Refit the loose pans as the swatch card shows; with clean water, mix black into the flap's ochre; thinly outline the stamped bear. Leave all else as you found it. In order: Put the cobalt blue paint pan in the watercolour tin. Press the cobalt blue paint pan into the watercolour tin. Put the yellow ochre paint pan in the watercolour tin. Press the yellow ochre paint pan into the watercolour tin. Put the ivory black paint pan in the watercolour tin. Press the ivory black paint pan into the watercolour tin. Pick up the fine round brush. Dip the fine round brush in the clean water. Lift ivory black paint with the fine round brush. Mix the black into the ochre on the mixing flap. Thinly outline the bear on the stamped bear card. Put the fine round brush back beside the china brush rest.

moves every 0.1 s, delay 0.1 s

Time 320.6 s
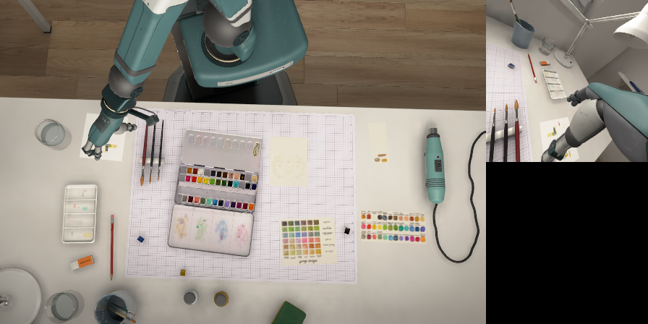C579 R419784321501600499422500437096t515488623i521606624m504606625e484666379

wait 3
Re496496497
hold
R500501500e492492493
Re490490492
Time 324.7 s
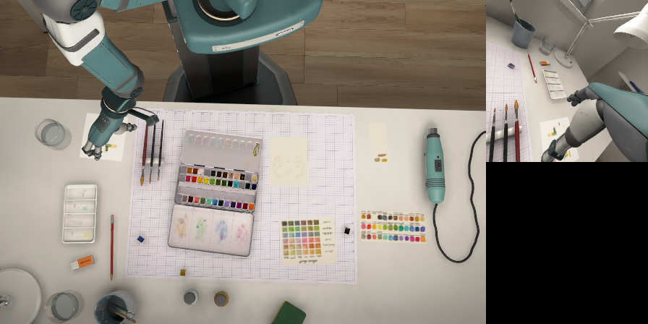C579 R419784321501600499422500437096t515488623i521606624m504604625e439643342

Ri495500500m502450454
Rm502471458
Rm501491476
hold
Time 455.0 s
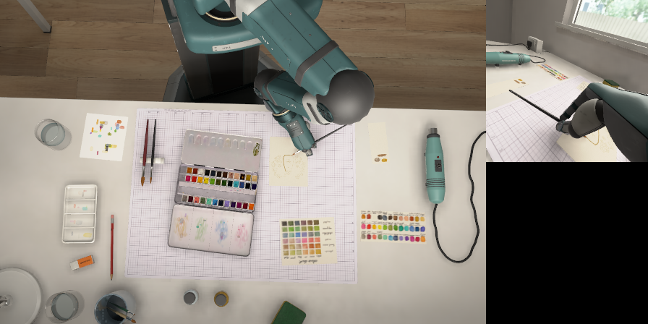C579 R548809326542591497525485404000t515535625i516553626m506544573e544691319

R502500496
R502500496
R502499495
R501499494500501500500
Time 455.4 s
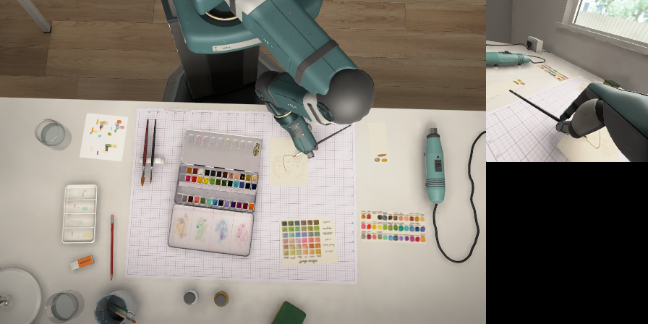C579 R549809324542591497525485404000t515535625i516553626m506544573e544690319

R500500494
R499500493500502500500
R499500492
R499500492500502500500
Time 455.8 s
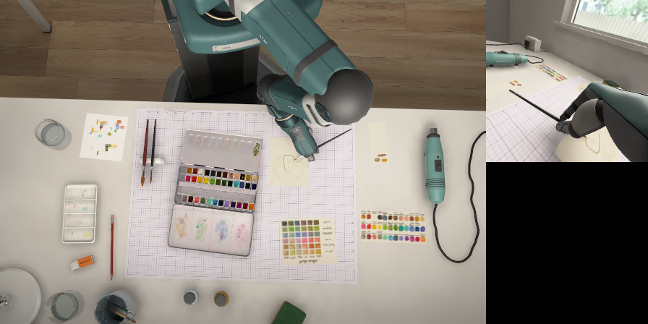C579 R550809322542591496523485404000t515535625i516553626m506544573e543688318

R498500492500502500500
R498500492500502500500
R499500492500502500500
R498500492500502500500
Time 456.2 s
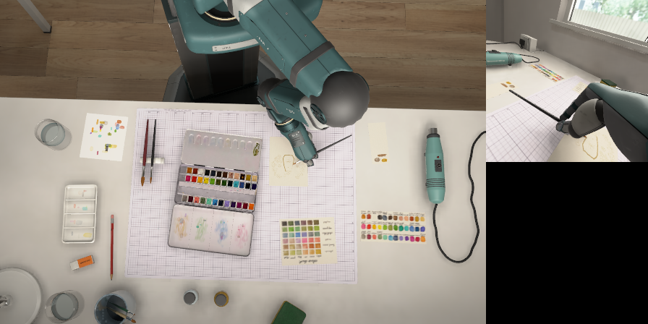C579 R549809318542591495521485403000t515535625i516553626m506544573e541687317

R498499492500502500500
R498499492500502500500
R498500493
R498500494500501500500
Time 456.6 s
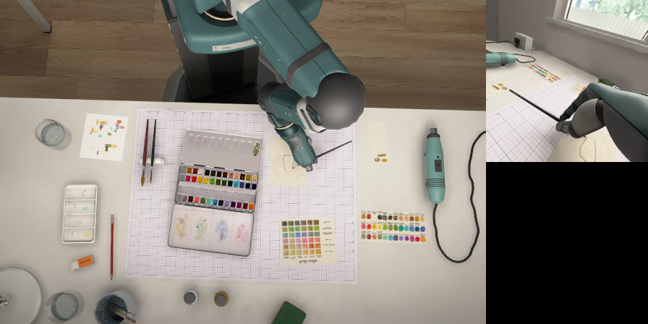C579 R549809315542591494518485403000t515535625i516553626m506544573e539686315

R498500496500501500500
R498500498500501500500
R498500500
R497500502
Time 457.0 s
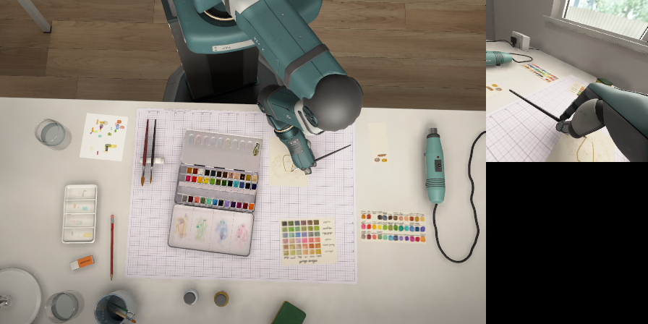C579 R548809313541591493516485402000t515535625i516553626m506544573e538686315

R496500502
R496500501500501500500
R496500500
R496500499500501500500
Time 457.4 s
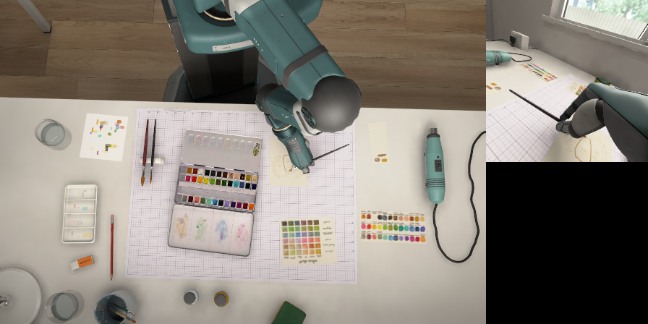C579 R546809313541591493515485402000t515535625i516553626m506544573e537686314

R497500498500501500500
R498500497500501500500
R498499498500501500500
R498499500
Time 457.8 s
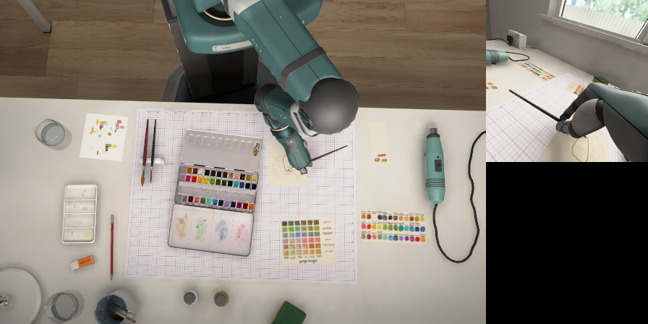C579 R545809313541591492514485402000t515535625i516553626m506544573e536686313

R498500502
R498500502
R499498502
R499496502
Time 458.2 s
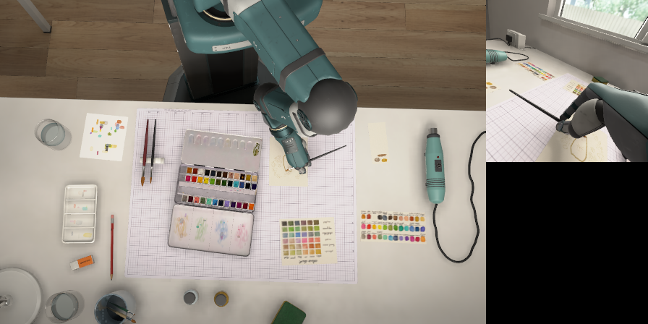C579 R544809313541591492513485402000t515535625i516553626m506544573e535686313

R499493502
R499491501
R500494500
hold
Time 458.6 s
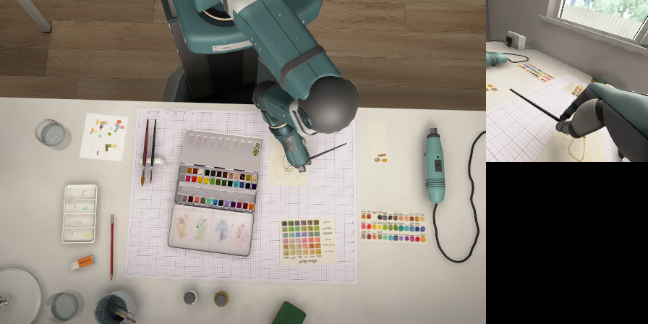C579 R544806314541591492513485402000t515535625i516553626m506544573e535684313

hold
R500491500
R499481500
R492476498500503499500
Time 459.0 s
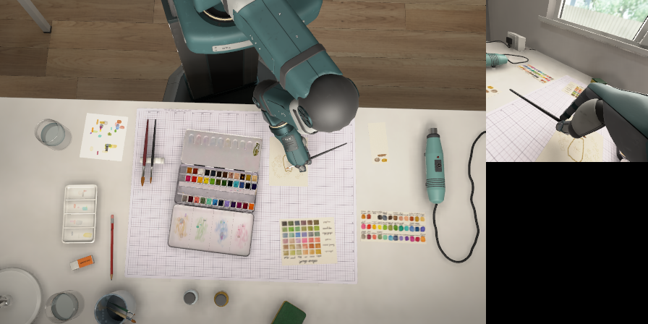C579 R544804314541591492514485402000t515535625i516553626m506544573e535682314

R484476495500507498500
R473481491500512496500
R464488489499515496500
R460491487499517496500
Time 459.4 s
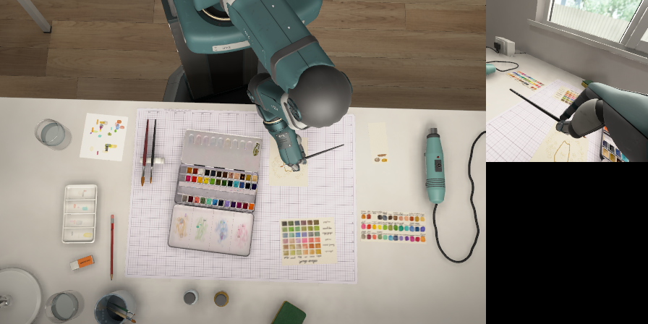C579 R539795312542590489506485401000t515535625i516553626m506544573e528673312

R459492486499518495500
R459492486498518495500
R459492485497518495500
R458492484497518496500
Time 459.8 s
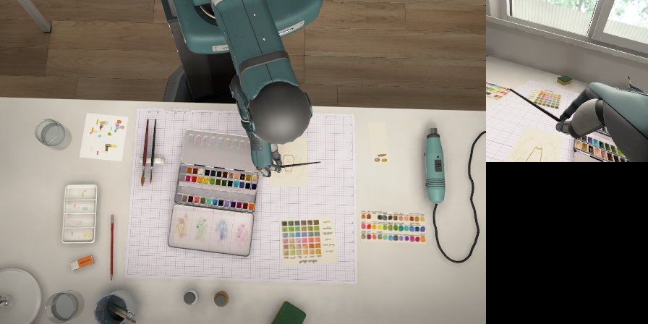C579 R520791305544586475476484404000t515535625i516553626m506544573e512674306

R457492484498518496500
R456492486497518496500
R455492488497518496500
R454492488497518496500
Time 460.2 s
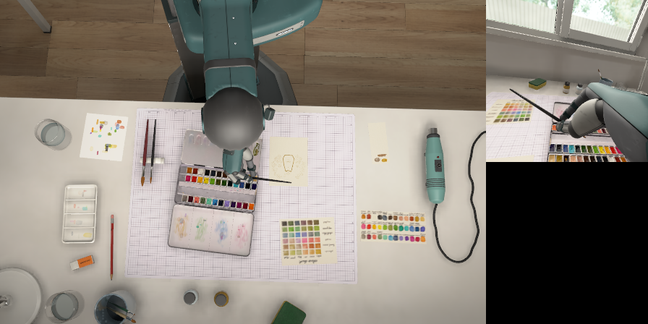C579 R502787298541582460451483415000t515535625i516553626m506544573e494672303

R453491488496518496500
R452491486495517496500
R451491484495517496500
R451491482495516495500
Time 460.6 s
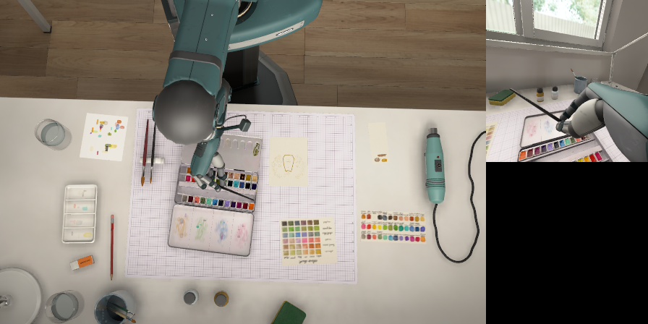C579 R483783292534576446429483432000t515535625i516553626m506544573e476669305

R451491481495515495500
R451491480494514496500
R452492479494513496500
R453493477494512496500
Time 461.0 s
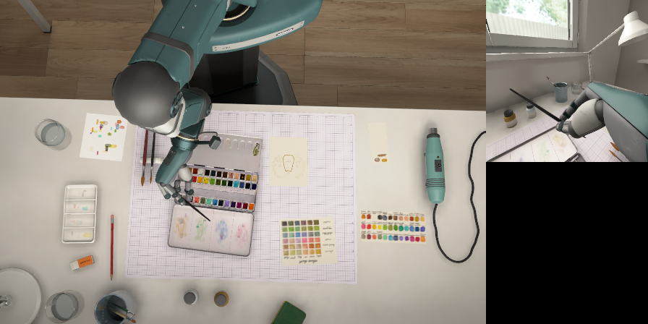C579 R462779282526569433414484451000t515535625i516553626m506544573e463664311

R453492476493511496500
R454493475493510496500
R454494473493510496500
R455495471492509496500
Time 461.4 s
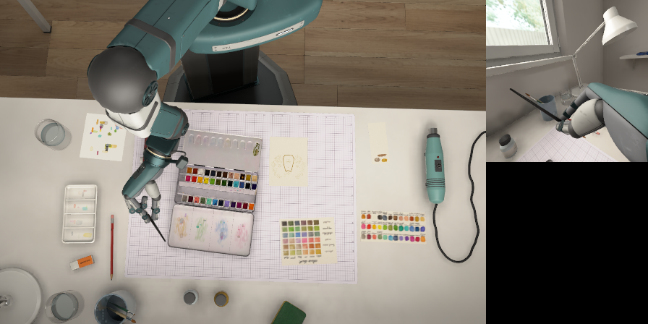C579 R442775271518560422406486468000t515535625i516553626m506544573e455662316

R457496470492508496500
R458496469492507496500
R460496467492506496500
R462498465491505496500
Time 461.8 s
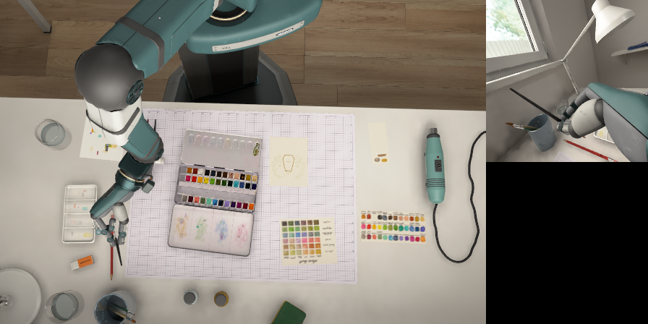C579 R423773257512549414402490480000t515535625i516553626m506544573e449665317

R462499463491505496500
R463499462491504496500
R464499462491504496500
R465499462491503495500
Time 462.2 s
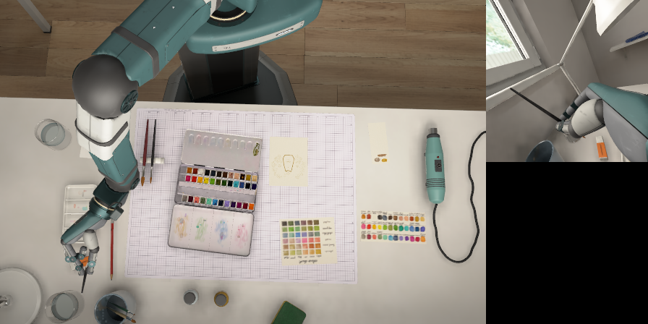C579 R407771240509536407401494488000t515535625i516553626m506544573e446673316

R465500463491503495500
R467502465492503496500
R471506470493502497500
R482513483495501498500
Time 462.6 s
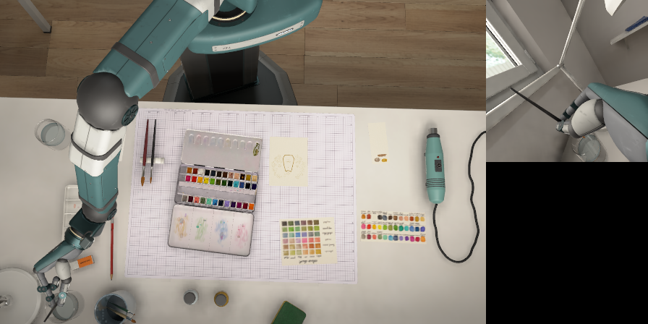C579 R392771223507523403400500493000t515535625i516553626m506544573e443687315

R493518495
R498512500
R499505501
R500501501500500500500
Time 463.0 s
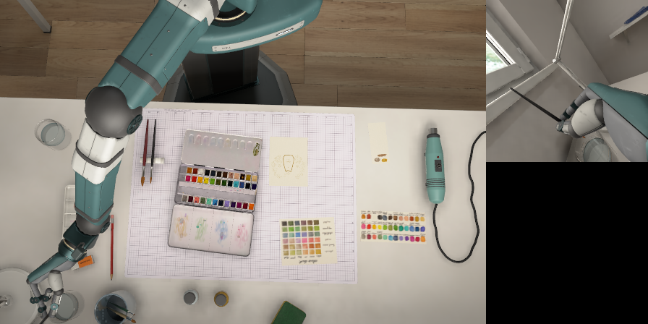C579 R388776218506519402400501494000t515535625i516553626m506544573e442698314

hold
R500501500
R500508499
R500517499
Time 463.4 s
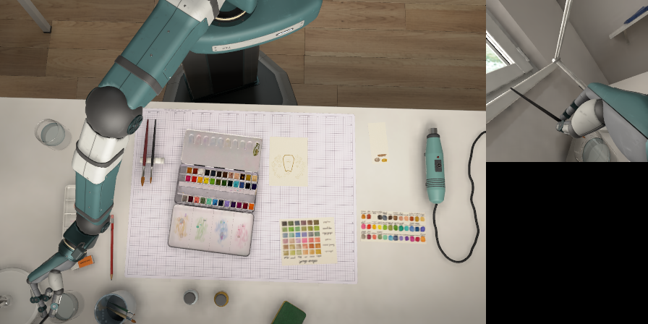C579 R388776218506519402400501494000t515535625i516553626m506544573e442698315

R499525499
R499527499
R502524498
R504518496500499500500
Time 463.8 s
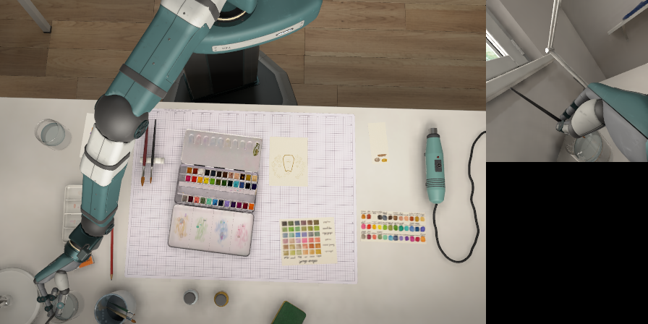C579 R387787217506519402400501494000t515535625i516553626m506544573e443709315

R499513496
R494509498500501500500
R494504506
R497501512500501500500
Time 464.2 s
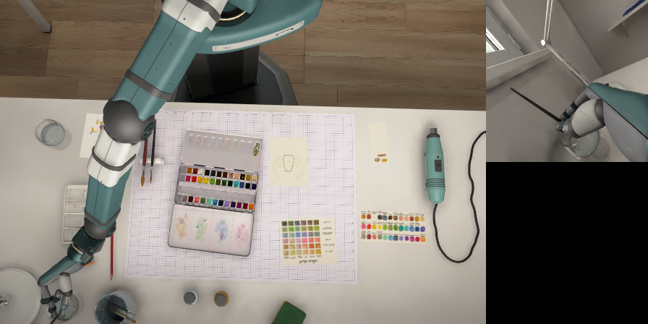C579 R387792216506519402400501494000t515535625i516553626m506544573e444718317

R504499506
R509499496500499500500
R502500492
R493500495
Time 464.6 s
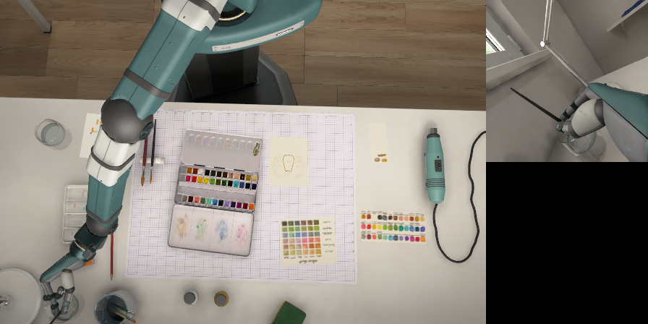C579 R389792217506519402400501494000t515535625i516553626m506544573e444716316

R493500503500501500500
R499500510
R506500504
R509499493500498500500
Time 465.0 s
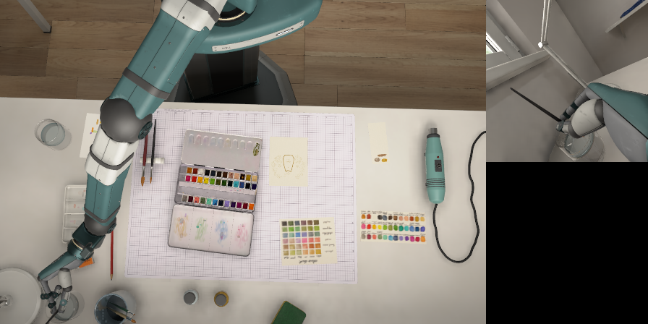C579 R387793219505519402400501495000t515535625i516553626m506544573e443716317

R500500492500499500500
R490500498500501500500
R494500506
R504500510
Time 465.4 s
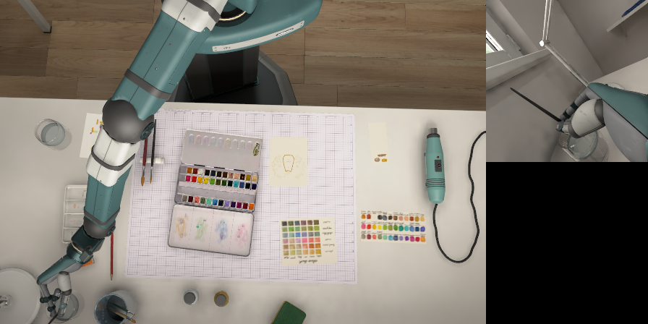C579 R386792217505519402400501495000t515535625i516553626m506544573e444718317

R508498501500499500500
R508494491500498500500
R504485493
R500473498500500500500
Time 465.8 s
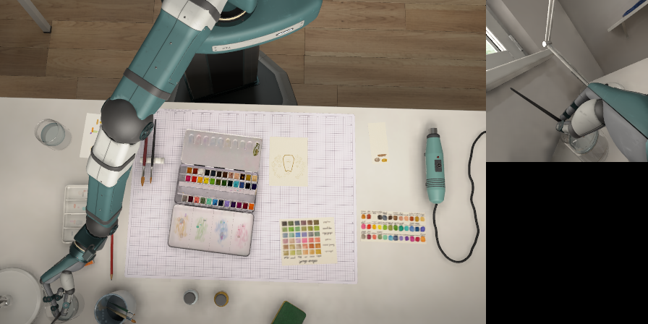C579 R389791217506519402400501494000t515535625i516553626m506544573e444715316

R497466501
R497466502
R497471501
R498478501500500500500
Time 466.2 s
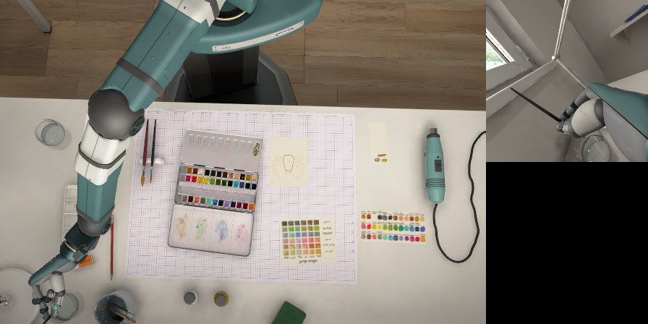C579 R388777217506519402400501494000t515535625i516553626m506544573e443701314

R499488501
R500496500500500500500
hold
hold
R502500503503500502500
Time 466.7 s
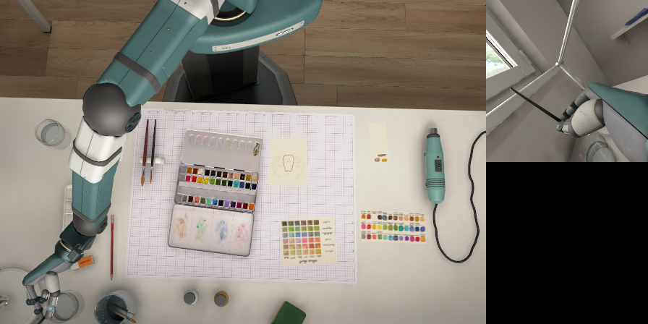C579 R387772218506519402400501494000t515535625i516553626m506544573e442694314

R504500506506499503500
R506500510510498505500
R508500514513497508500
R509499516514497509500
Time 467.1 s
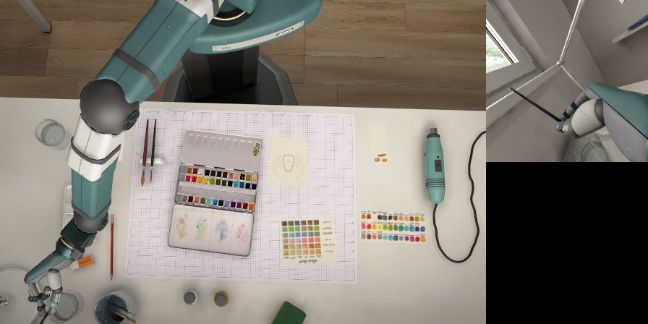C579 R389773220506528404400497493000t515535625i516553626m506544573e442690315

R510500516515496508500
R511500515516495508500
R511500515516495509500
R511501515516494508500
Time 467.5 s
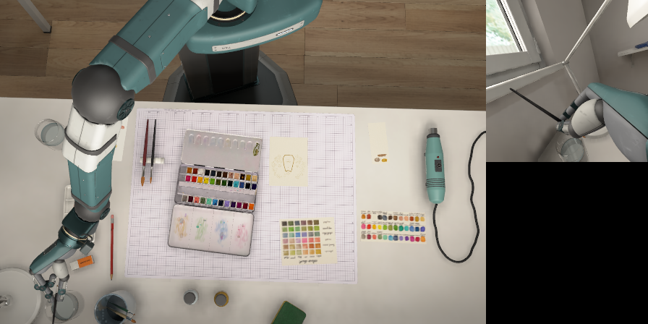C579 R393774228506549413402486486000t515535625i516553626m506544573e443679316

R511501514516494508500
R511501514515493508500
R511501515515493508500
R510500515515492507500
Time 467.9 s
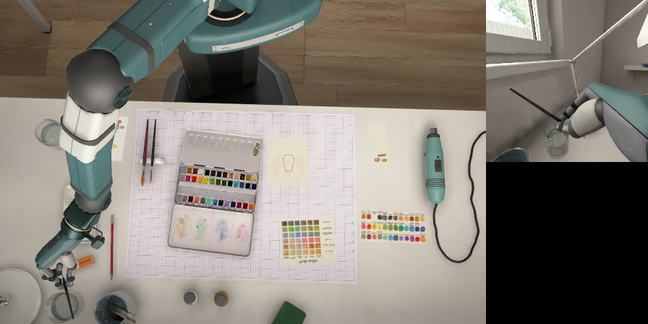C579 R397775235506568427406479473000t515535625i516553626m506544573e444670318

R510500515515492507500
R511501515515491507500
R511501514515491507500
R510501514514491506500
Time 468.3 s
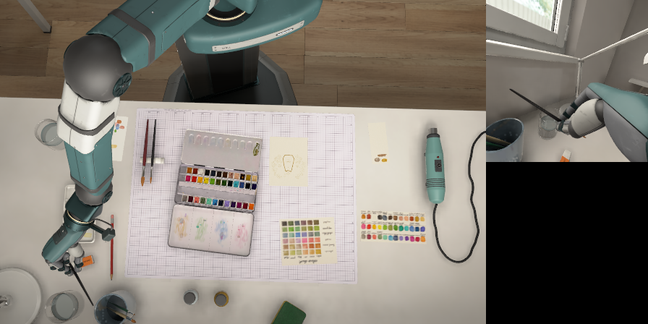C579 R401776243505583445413476457000t515535625i516553626m506544573e446663321

R510501514514490506500
R511502515514489506500
R510501514514489506500
R510502515514489506500
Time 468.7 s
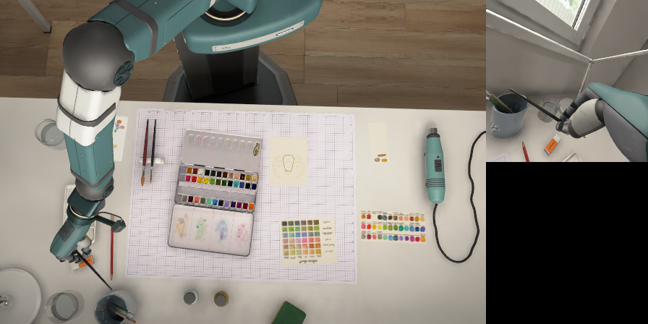C579 R405776249503592462422478442000t515535625i516553626m506544573e448657323

R510502515513488506500
R511503515513488505500
R510502514513488505500
R510503515512487505500
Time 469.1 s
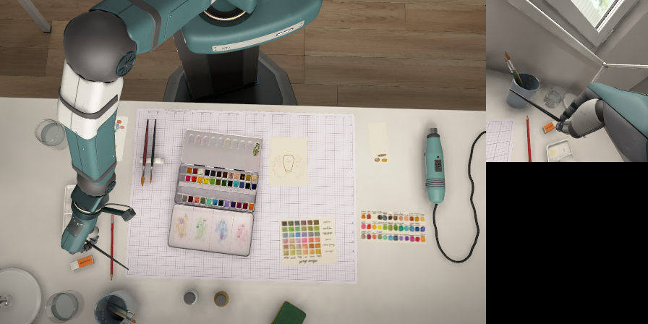C579 R410778257498599484437486424000t515535625i516553626m506544573e449653324

R511504515512487505500
R511504515512487505500
R511504515511486505500
R511505515511486505500
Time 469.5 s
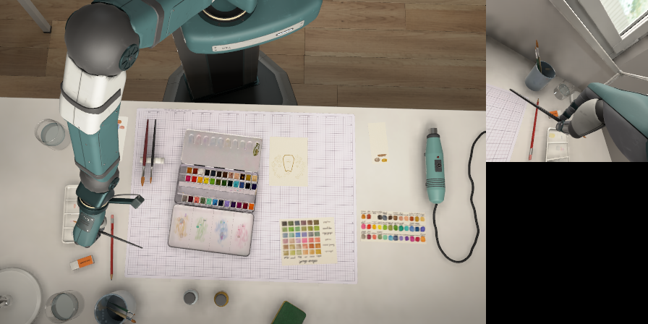C579 R414780265491600501453497412000t515535625i516553626m506544573e451650325

R511505516511486504500
R511505516510486504500
R511506516510485504500
R511506516510485505500
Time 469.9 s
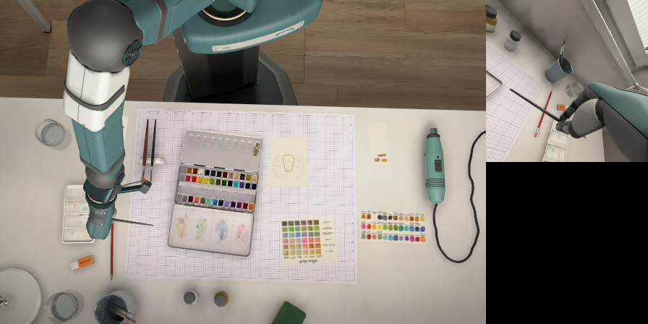C579 R418782272483598514473509404000t515535625i516553626m506544573e452648326

R511506517509485504500
R511506517509485504500
R511507517509484504500
R511507517508484504500
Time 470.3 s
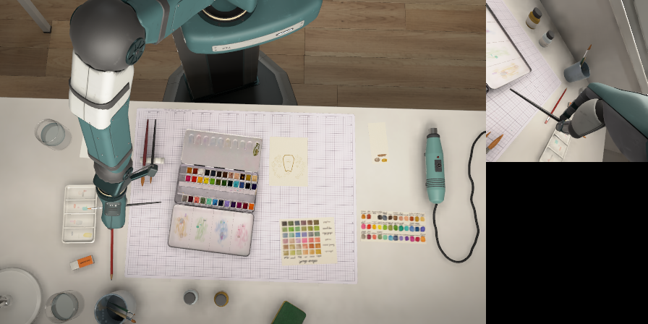C579 R423784280472593522495521402000t515535625i516553626m506544573e454647326

R511507517508484504500
R511507517508484504500
R511508517508484503500
R511508517508484503500
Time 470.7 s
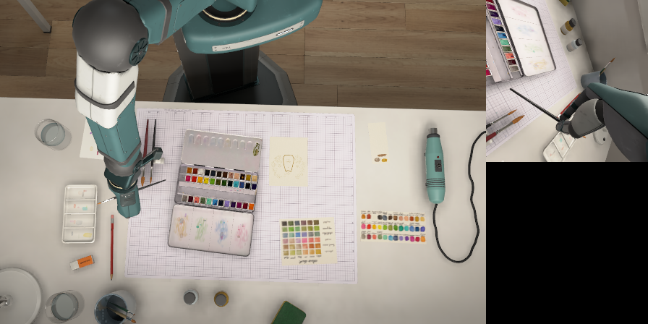C579 R426787286461589524514532406000t515535625i516553626m506544573e455647325

R511508518507484503500
R511507518507484503500
R511507518507483503500
R510508518507483503500
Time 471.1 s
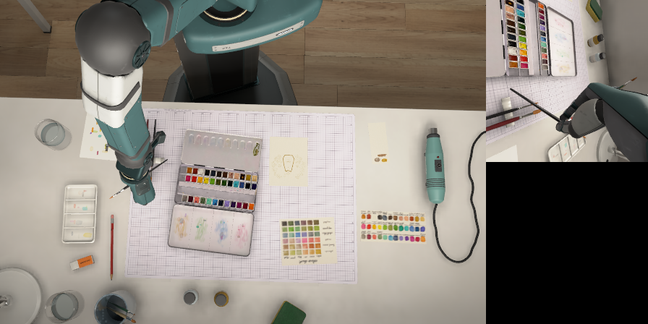C579 R431791295450584523537544418000t515535625i516553626m506544573e455647324

R510508518507484502500
R511507518507484502500
R511507519507483502500
R511508519507483502500
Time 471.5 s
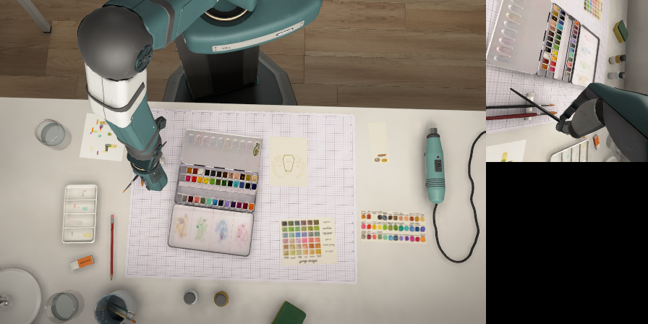C579 R436794303442579517554553435000t515535625i516553626m506544573e456649323

R510508518506483501500
R510507518506483501500
R510507519506483501500
R510507519506483501500
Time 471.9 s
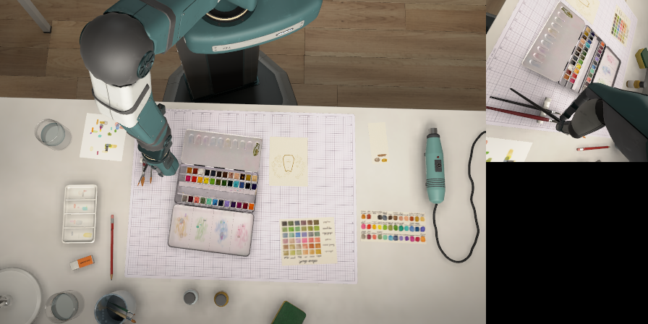C579 R440797310436577508567560456000t515535625i516553626m506544573e456650322

R509508518505484501500
R508513515504487500500
R505518510503491500500
R502519505
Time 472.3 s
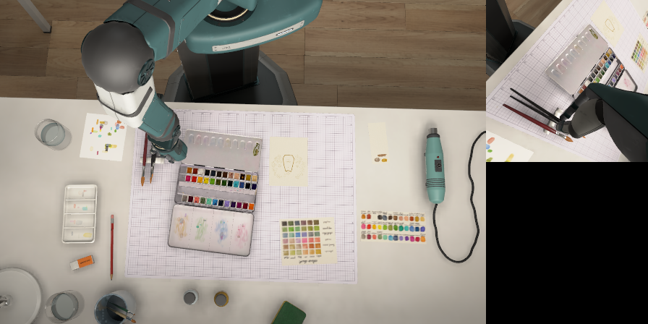C579 R444800317434576499573563476000t515535625i516553626m506544573e455654320

R501518501
R501511500
R501504500
hold
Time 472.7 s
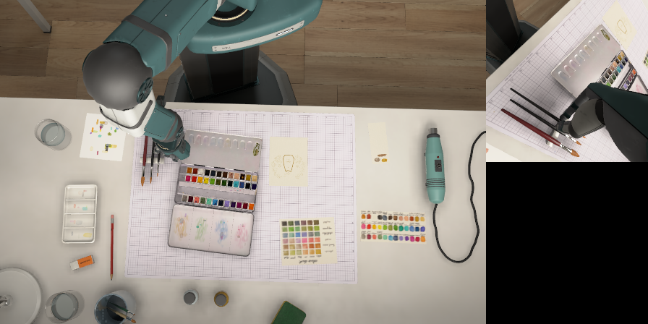C579 R445808319435576497575564481000t515535625i516553626m506544573e454661316

hold
R500503499501499500500
R499507499
R499508500501500500500
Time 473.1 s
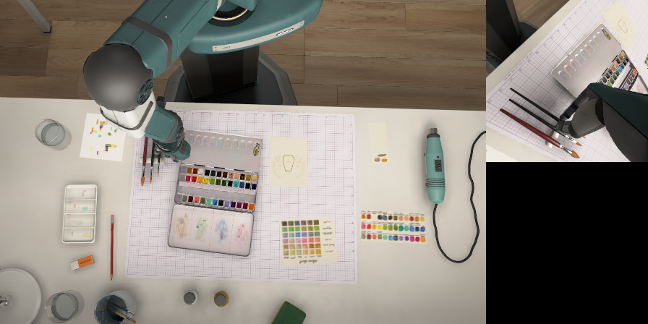C579 R445809319435576497575564482000t515535625i516553626m506544573e454662316

R500508500
R500506500
R500505500
hold
